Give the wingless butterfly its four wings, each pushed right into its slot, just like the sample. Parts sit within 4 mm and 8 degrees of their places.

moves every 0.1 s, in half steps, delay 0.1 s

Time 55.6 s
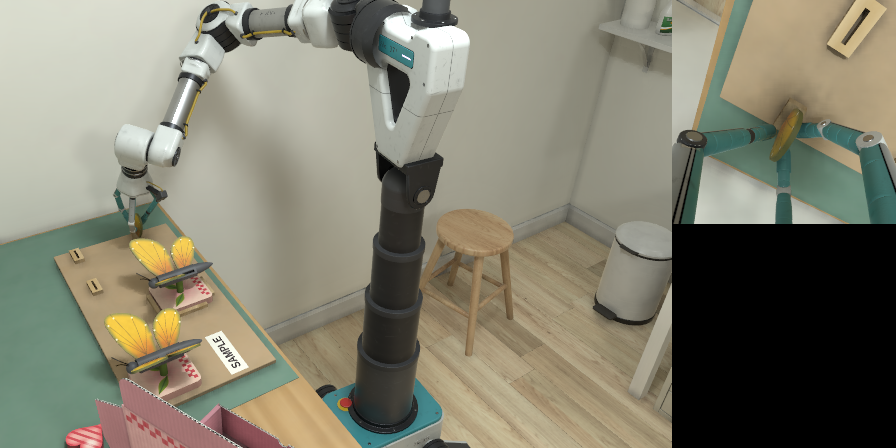C534 R378741607481594529417500444019t500484700i514508700m486508700e436623650

Rt500505500i495497500m504497500
Rt500505500i495497500m504497500
Rt500505500i495497500m504497500
Rt500501500i495497500m505497500
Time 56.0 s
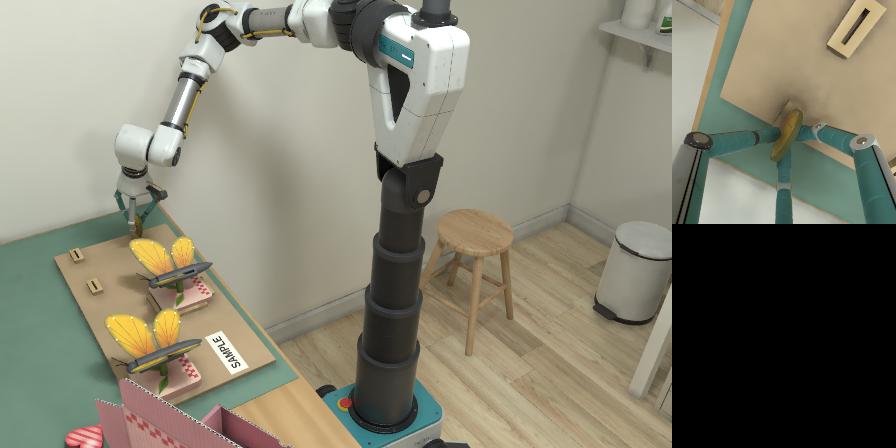C534 R378741607481594528417500444008t500490700i508505700m491505700e436623650

Rt500502499i498498499m501499499
R502498499t500510496i491494495m508494496
Rt500518493i483489491m516490492
Rt500522491i478485488m522486489
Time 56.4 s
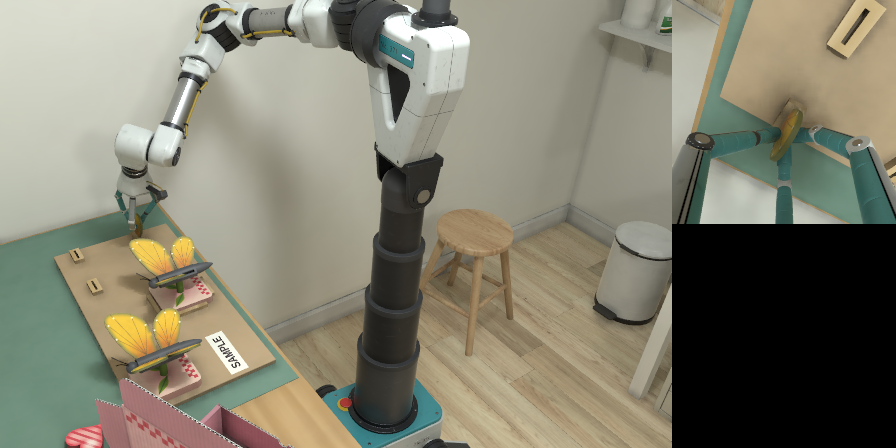C534 R378741607481594528417500444003t500491700i505504699m494504699e436623650

R502496499t500520492i480485489
R502488499i480484489m521485489
R502480499m520485489
R504470498
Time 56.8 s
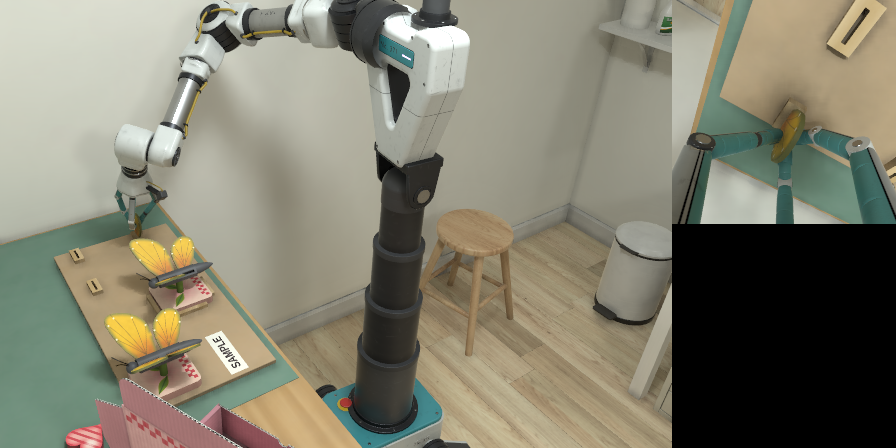C534 R378741607481594528417500444000t500493699i503504699m495504699e436623650

R504464498
R504462498
R504466500
R503476501i481483489
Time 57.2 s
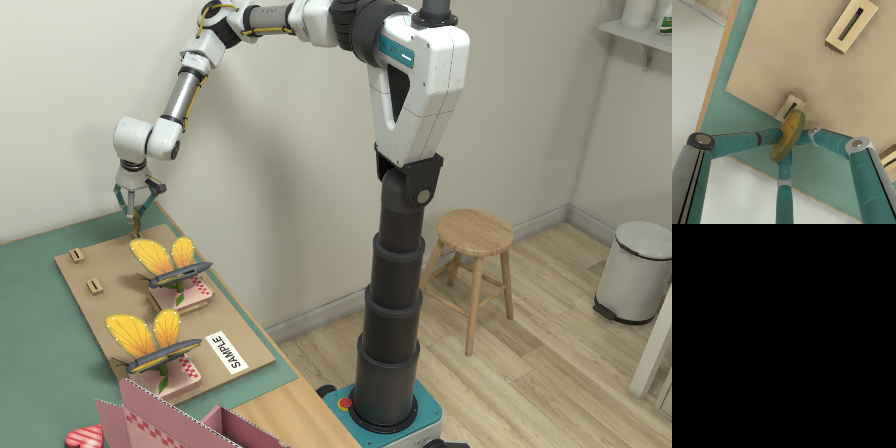C534 R378736607481594528418500443000t500493699i503504699m495504699e437621652

hold
hold
R504496498
R504496498i482483489m519484489
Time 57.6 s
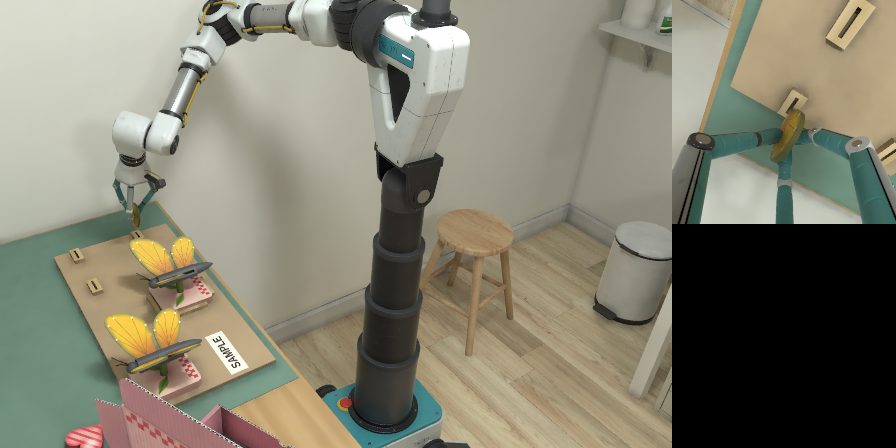C534 R378733607481594528417500444000t500492699i503504699m495504699e437620653

hold
R507486495503498501500
R512468486504494500500
R522450474508486499500
R531440461514478498500e488478488
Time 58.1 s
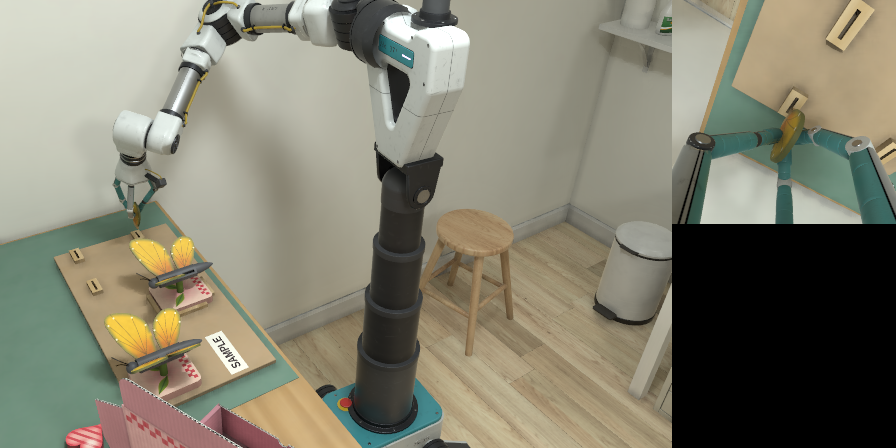C534 R378732607480594529418501443000t500492699i503504699m495503699e437620653

R540438451520472496500i483482489e484484478
R546442444524466494500e477484464
R549448441526462494500e477494460
R552452437526460496500e474494452
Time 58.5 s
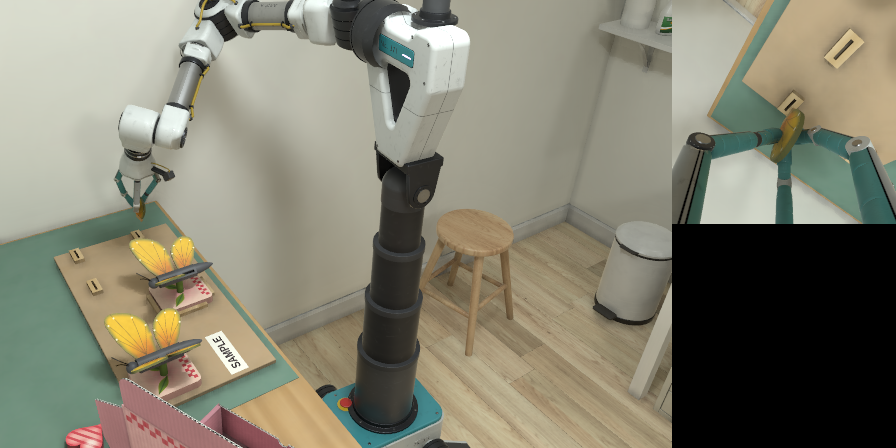C534 R384722600477591535428508432000t500492699i503503699m495503698e435617650

R554456437526460496500i483482490m518484490
R557460433526460496500
R560466430527460493500
R561470429527460493500
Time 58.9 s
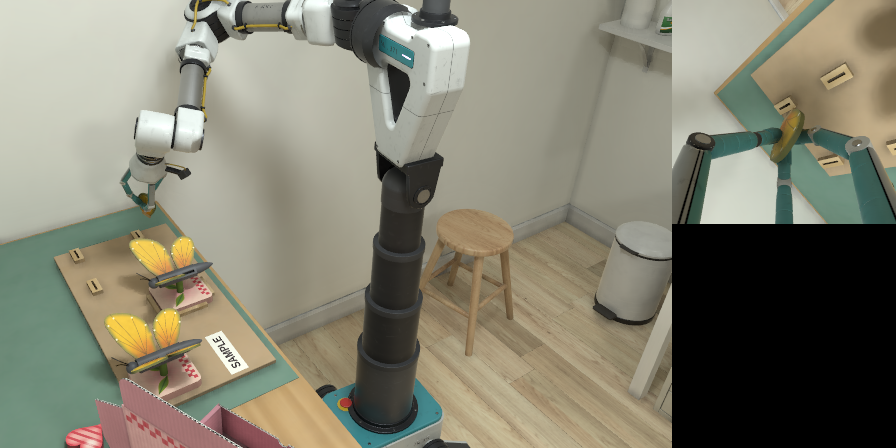C534 R391714590471586542446521419000t500492699i503503699m495503699e431616642

R563474426528460495500
R564478424526460496500e475504413
R565482423526460496500
R566488425526460496500i484481490e480502400
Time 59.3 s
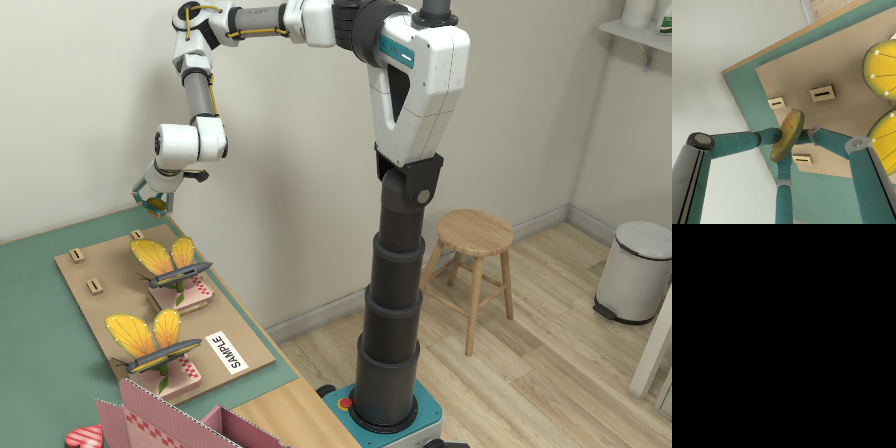C534 R401710578463580547467536413000t500492699i503503699m495503699e426617628

R564494426526460494500e483492390
R565498427527460493500e487488384
R563504428527460493500m517484490e494496386
R561508429526460496500e499492383
